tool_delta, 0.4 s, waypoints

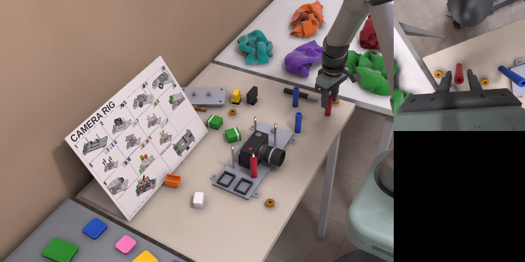R 342 1003 1187, 0 100 0, -75 0 -66, 38. Base. Camera 1063, -7 68 73, 99 10 0

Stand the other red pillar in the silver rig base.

R500500502500500500477 B500500500
